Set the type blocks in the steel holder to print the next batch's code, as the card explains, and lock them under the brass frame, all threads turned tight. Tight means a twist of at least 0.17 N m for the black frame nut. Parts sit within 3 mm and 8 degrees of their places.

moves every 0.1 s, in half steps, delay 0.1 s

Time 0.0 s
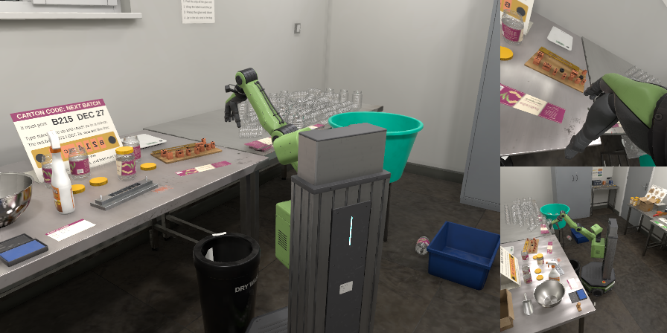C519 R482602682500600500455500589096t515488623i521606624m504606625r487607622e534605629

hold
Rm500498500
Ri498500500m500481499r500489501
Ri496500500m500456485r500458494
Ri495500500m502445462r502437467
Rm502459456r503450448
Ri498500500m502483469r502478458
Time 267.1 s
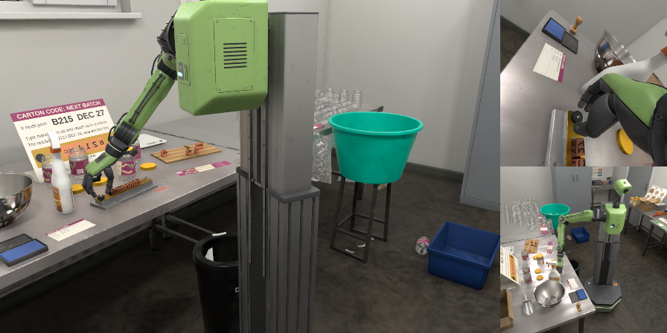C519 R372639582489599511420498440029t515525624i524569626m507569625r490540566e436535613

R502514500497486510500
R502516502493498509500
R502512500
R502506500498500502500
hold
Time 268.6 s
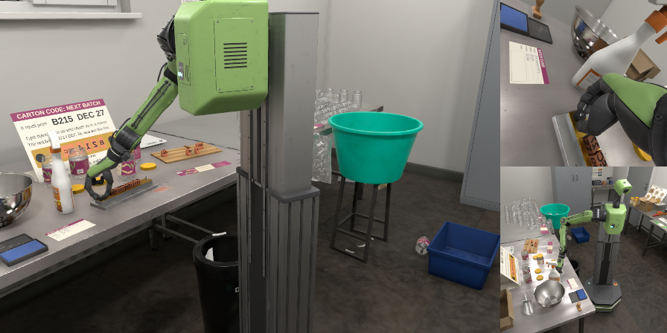C519 R372642582497600502401497488019t511530624i524565625m506564625r490540566e442542611

R500502498496576502500t505525491i498486496m499487495
R500500498499576504500r500500497
R500500500501576504500t509524492i498487496m500487495r500500497
R500498500502574504500t511523492
R500498500502566502500t512523492r500500497
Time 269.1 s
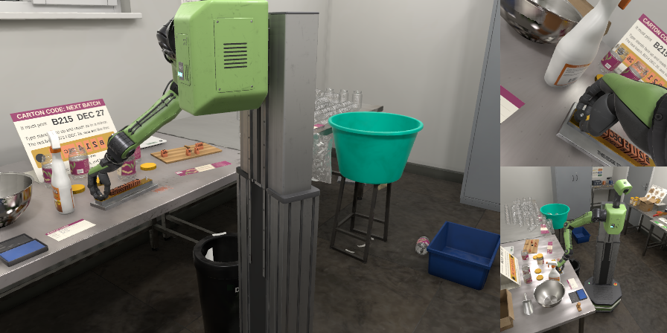C519 R372642582496600502416496553013t507533623i525562625m506561625r490540561e447555606

R498498498500540502500
R498498498500516500500t513522492i497487495r500501497
R500498498
R500498498500500500500t515522492m498488494
Rt512517495i497491497m499491496r500501499
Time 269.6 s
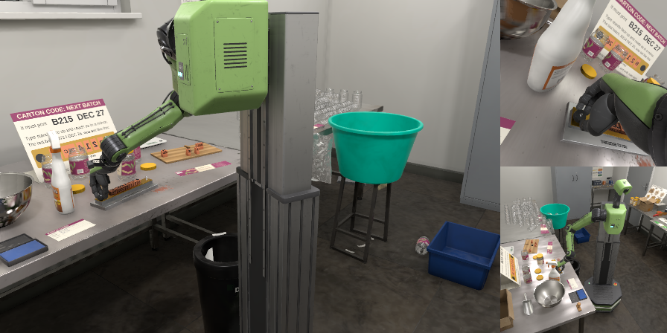C519 R372642582496600503432495573012t507534623i525561625m507561625r490541557e448563599

Rt504506499i499497499m500497499r500500501
Rt499499500i500501500m501501500
Rt500498500i500502500m501502500r500499501
Rt500497500i500503500m500503500
Rt501496500i500504500m500504500
Rt505494501i500505500m500507500r500500503
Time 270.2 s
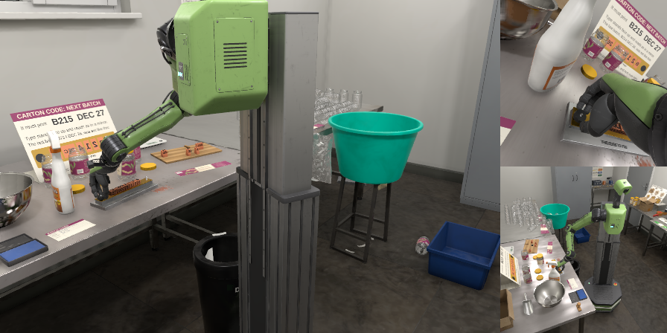C519 R372642582496600503431495572018t506531623i525564625m507564625r490541558e448563599

Rt507495501i499504500m499505500r500500505
Rt507497501i499502500r500499506
Rm499500500r500500505
R500498500
R500488500502500502500t501499500
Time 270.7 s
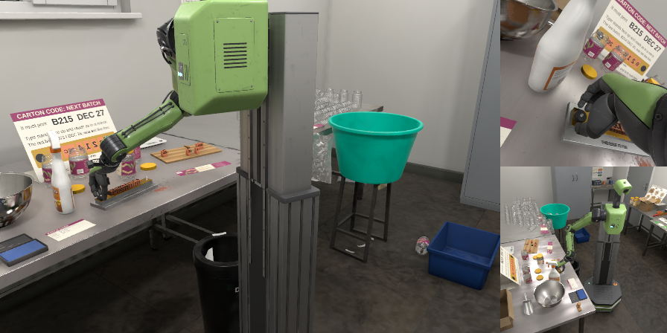C519 R372642582496600503431495572029t513525624i524569625m506570625r490540564e448563599

R500480500502496502500
R500484500502476502500
R500494502500454498500t501500500
R500500502498428496500
R500502500497410492500
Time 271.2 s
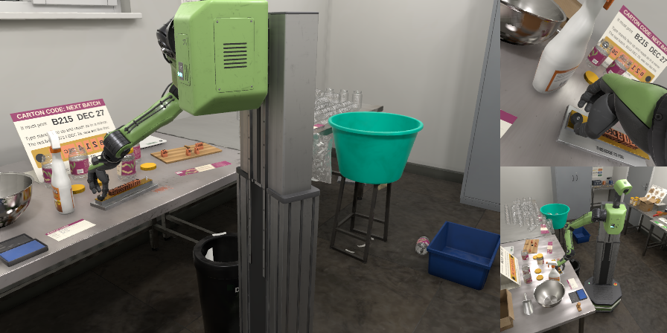C519 R372639582495600504420494560030t514524624i524569625m506569625r490540566e447556605

R500502498501400490500
R500502498505400491500
R500500498512400498500
R502498498515404506500
R504498498518416512500
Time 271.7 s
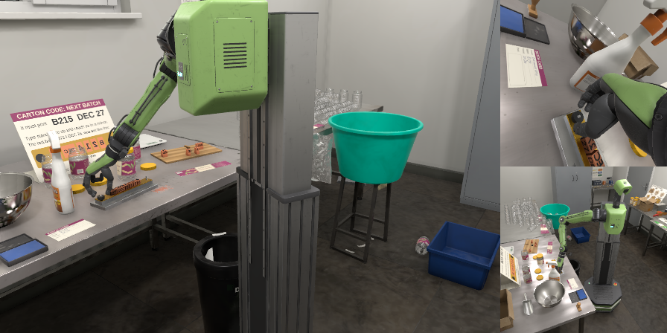C519 R372639582498600505403499475030t515524624i524569625m506569625r490540566e438537612

R504500499518432514500
R504506499508460515500
R502514500497486510500
R502516502493498507500
R502512502495500505500
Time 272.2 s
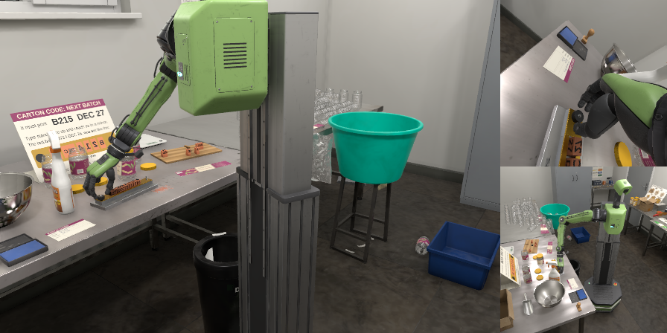C519 R372641582482598510428494431030t515524624i524569625m506569625r490540566e439538612

hold
hold
R498504500t502500501
hold
Rt502499501i500501500m500501500
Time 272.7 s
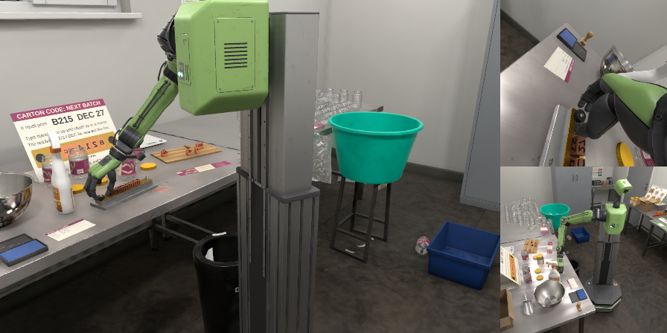C519 R372641582480598508428491431030t514524624i524569625m506569625r490540566e441540612

R498496502496500497500t503499501
R497486504493500491500
R494476503490500487500t501499500
R496472501488500483500t499500499
R498472500486500484500
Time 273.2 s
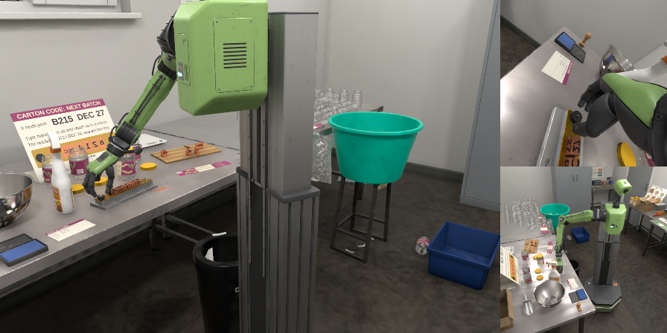C519 R371638582487599503428493431032t516523625i524570625m506570625r490540566e437535612

R500478500488498485500
R500484502491498489500
R498488502493500493500
R500494500496500497500
R502498500
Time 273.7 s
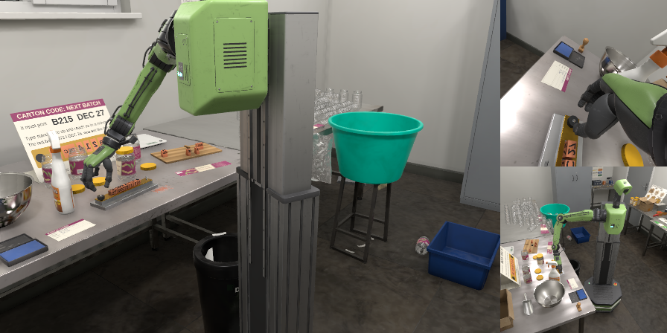C519 R371633583498600494427494431032t515523624i524570625m506570625r490540566e429528612

hold
hold
hold
B502500496
B507500488
B512500479
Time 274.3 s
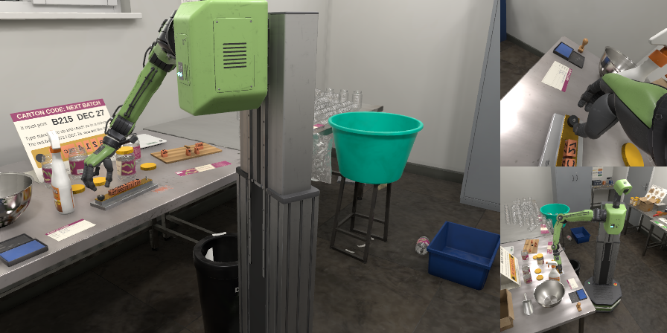C519 R372633583498600493427494432032t515523624i524570625m506570625r490540566e429528612

R498500500 B517500472
B521499464
B525499456
B529499450
B533498444
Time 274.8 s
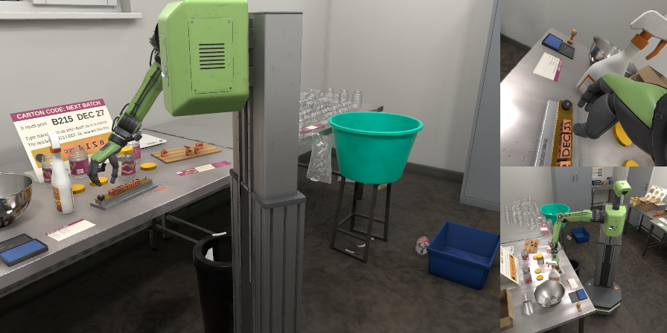C519 R373633594497600494419494442032t515523624i524570625m506570625r490540566e434528615

R500502500 B537498436
B540497432
B542497428
R500500502 B544497424
B546497421
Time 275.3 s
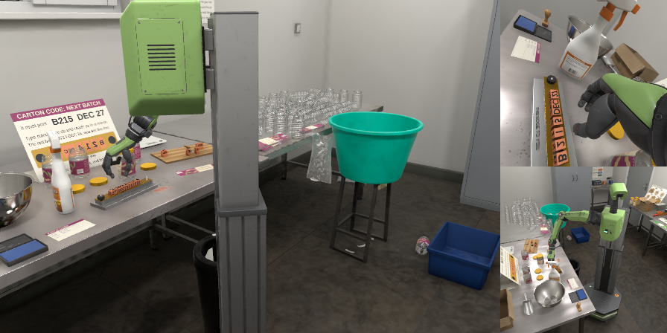C519 R380633614496600495407494464032t515523624i524570625m506570625r490540566e444528619

B548496418
B549496416
B548496417
B548496418
B547496419
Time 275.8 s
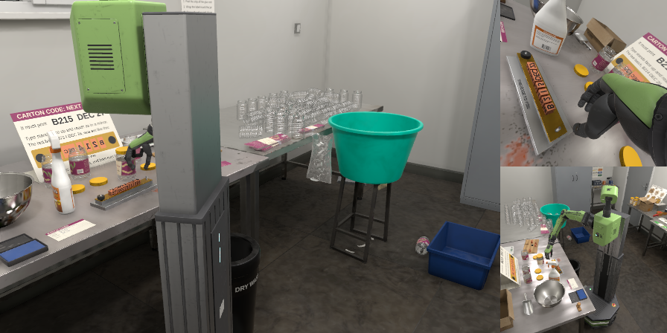C519 R395633635494600496400494495032t515523624i524570625m506570625r490540566e456528620

B546496421
B544496425
B542497429
B539497434
B536497438
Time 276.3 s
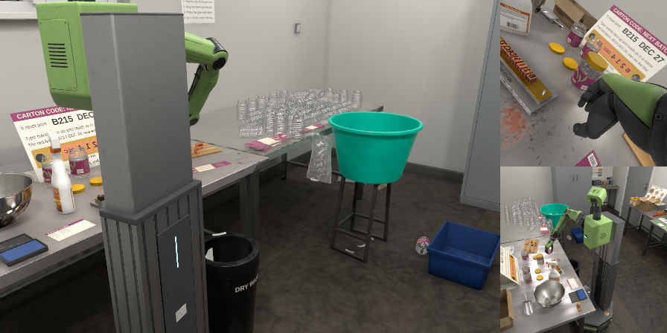C519 R413634649493600498403494523032t515523624i524570625m506570625r490540566e468528617

B533498444
B529498452
R498498498 B525498458
B520498465
B516499473
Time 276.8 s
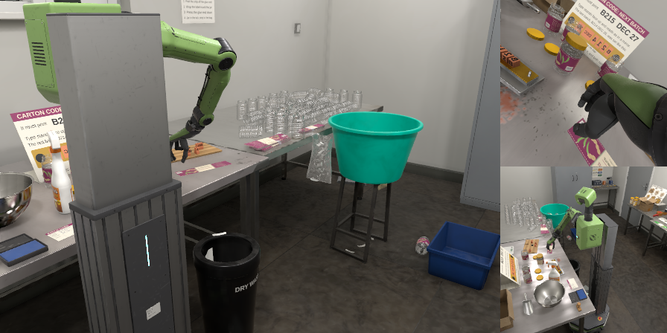C519 R427633656493600499409494542032t515523624i524570625m506570625r490540566e476528613

B511499481
B506499489
R498498500
hold
hold
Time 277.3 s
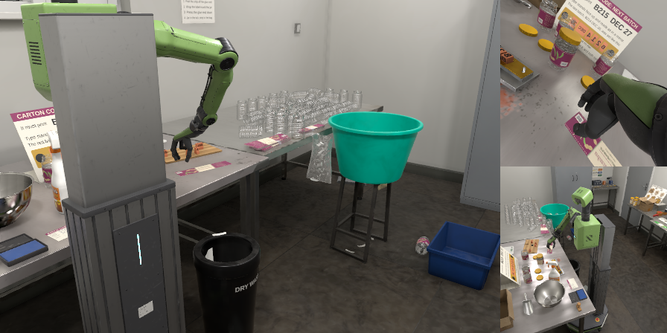C519 R430633657493600500411494545032t515523624i524570625m506570625r490540566e477528612

hold
hold
hold
hold
R499496522506506499500t500501500 B500500500
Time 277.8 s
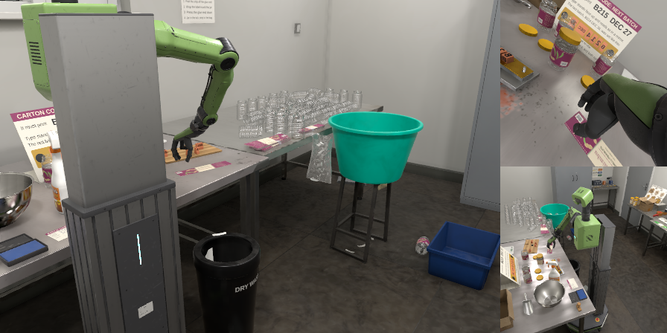C519 R431633657493600500411494546032t515523624i524570625m506570625r490540566e478528612

R498492551514512498500
R499486575520516497500
R501482587524520497500
R502476595526524497500
R504472594526528499500
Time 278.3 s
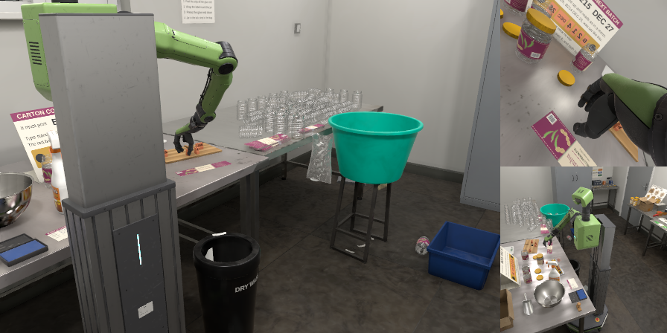C519 R431630674496599516418488556031t515524624i524570625m506570625r490540566e477531612

R508470594524530499500
R511468589522530499500
R513468587522530499500
R515466583522530499500
R516464577520532499500
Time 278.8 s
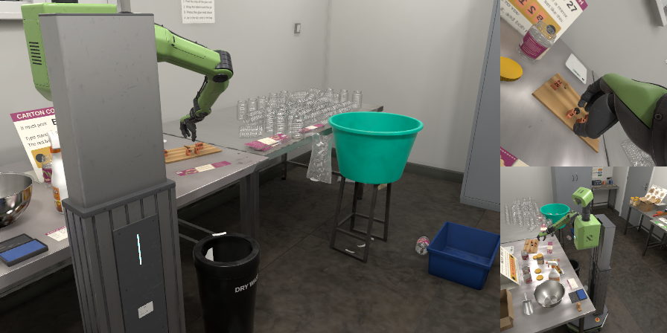C519 R434621699504593536436475572031t515524624i524570625m506570625r490540566e474537612

R517464572518534502500
R519464568516534502500
R518466564514534502500
R518466560513536504500
R517466554511536505500
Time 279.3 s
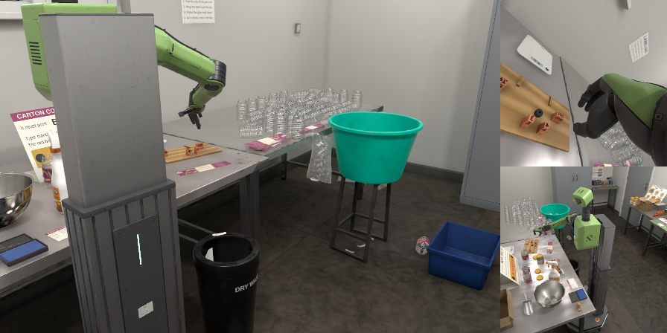C519 R440611718515588545461463584031t515524624i524570625m506570625r490540566e468545614

R516466550509536505500
R516470544505536507500
R513472539503536510500
R510472533501536510500
R506474528499534510500
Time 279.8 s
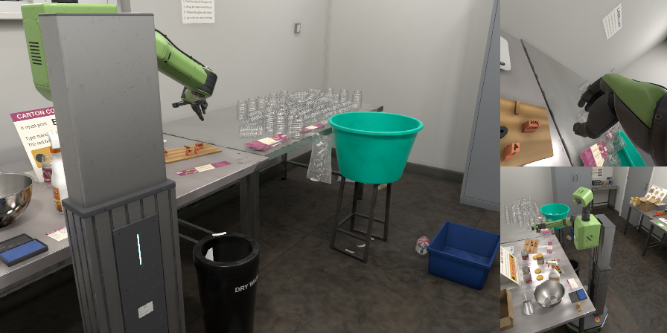C519 R444604729524587543494457590031t515524624i524570625m506570625r490540566e459551618

R501476522497534510500
R496480517494534513500
R490480513492532513500
R483482506490532515500
R474482501488530518500
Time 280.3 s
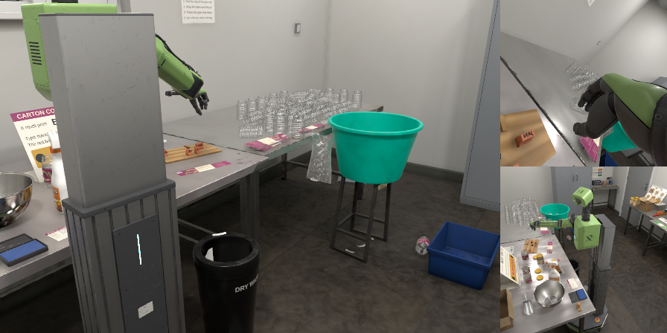C519 R442599734525592530527464589031t515524624i524570625m506570625r490540566e445554625

R466480498486528518500
R457478495482526518500
R449476492480524519500
R444476491480520519500
R450476490484516516500
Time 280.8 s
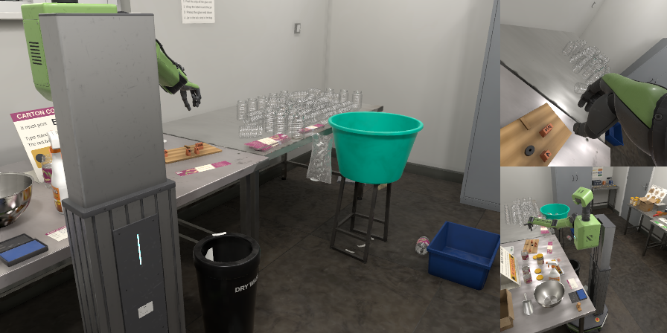C519 R431594732513599510553484583031t515524624i524570625m506570625r490540566e430550633

R456478489486512514500
R466482490489508511500
R475486493491504507500
R487492496
hold
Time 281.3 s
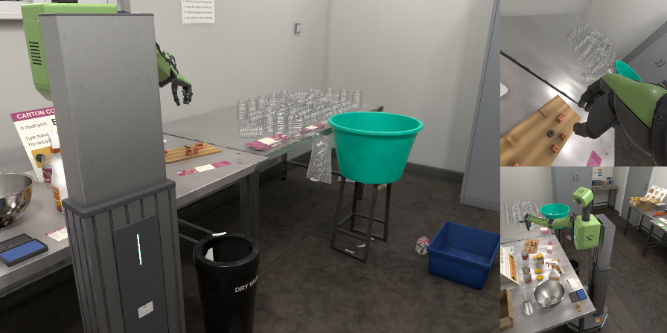C519 R421589729503600499561499580031t515524624i524570625m506570625r490540566e421544637

hold
R500500500
hold
R498506500e500506500
R498516500e500516500
R500530500e500530500
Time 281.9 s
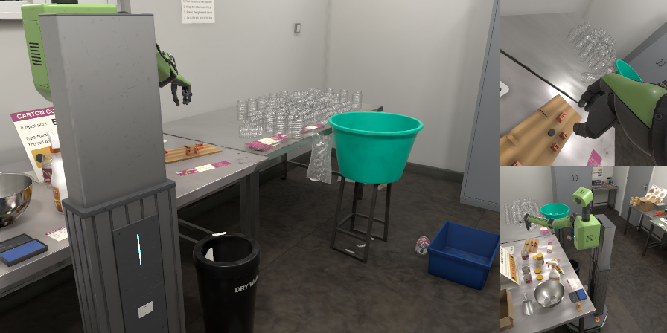C519 R420590729503600498560499580031t515524624i524570625m506570625r490540566e420545637

R500540500e500538500
R500550500e498542500
R500548500e498542500
R500544500500502500500e500542500
R500542500e500544500
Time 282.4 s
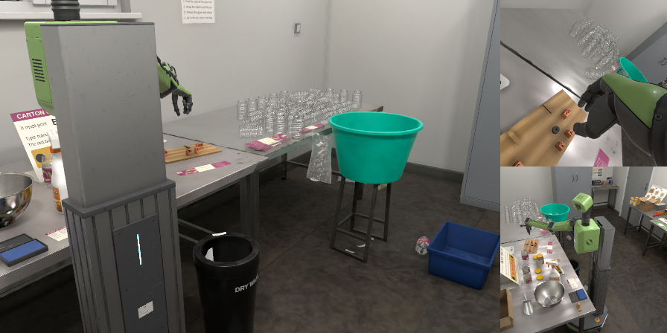C519 R421602729503600498560499580031t515524624i524570625m506570625r490540566e420555637

R500542500e500544500
R498544500e500544500
R498544500e500544500
R500544500e500544500
R500544500e500544500
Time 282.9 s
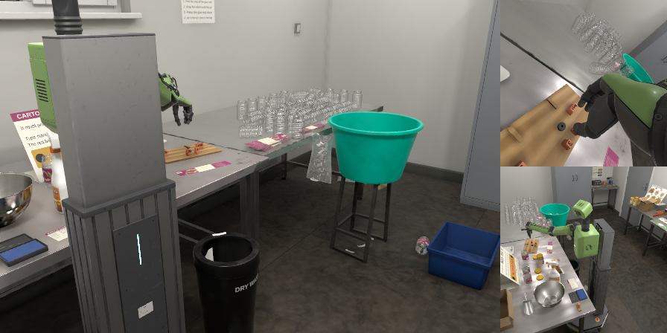C519 R420614729503600499561500579031t515524624i524570625m506570625r490540566e420567637

R500544500e500544500
R498544500e500544500
R498544500e500544500
R500542500e500544500
R500536500e502542500
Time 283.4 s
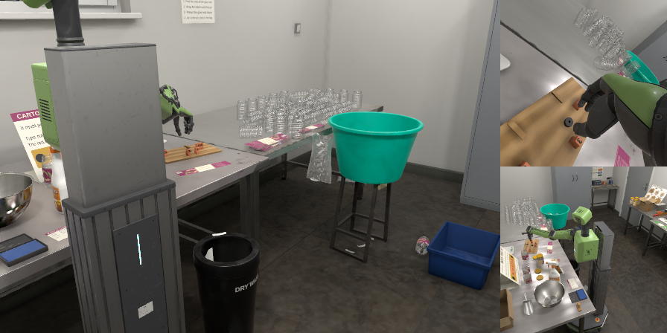C519 R420626729503600498561500579031t515524624i524570625m506570625r490540566e420579637

R500524500e502534502
R500512500
R500502500
hold
R500502500500500500500
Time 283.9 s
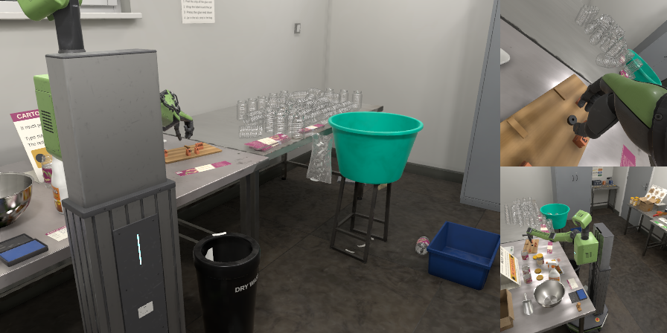C519 R421631729503600499561499579031t515524624i524570625m506570625r490540566e420586637

hold
hold
R506506503500498500500
R517518508498494498500
R521532509498494500500
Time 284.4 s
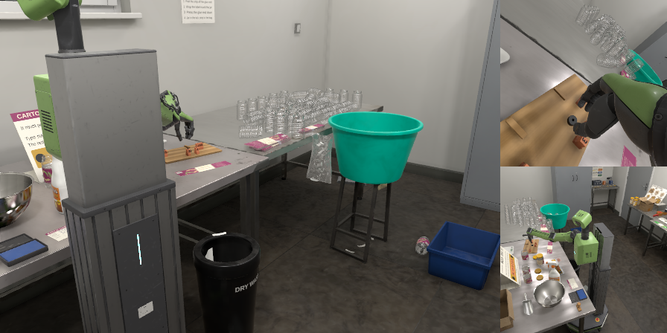C519 R422632730503600498560500580031t515524624i524570625m506570625r490540566e420585637

R515546508500496502500
R508546503502498502500
R504540499502498502500
R500532500502500502500
R500526500502500502500
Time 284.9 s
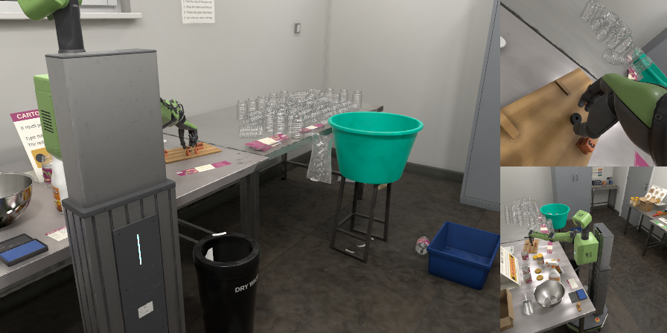C519 R425643731502600498557500582031t515524624i524570625m506570625r490540566e419584638

R500522500502500502500
R500516500
R500508500
hold
R500502500500500500500
